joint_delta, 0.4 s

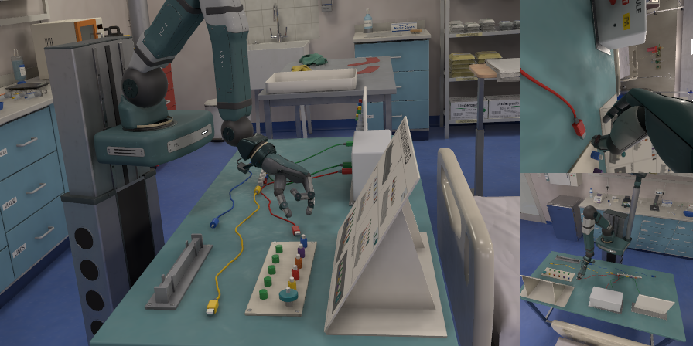R joints 5 36 144 -51 -52, 484 -56 55, 34 -51 -79, 83 56 0, 17, tips 16 25 124, 15 69 125, 7 43 75. Torso joints 699. Base. Camera 1035 -1273 554, -45 85 -29, 89 44 -8

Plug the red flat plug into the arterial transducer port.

R499576492428499499t500500500i500500500m500500500 B500500500
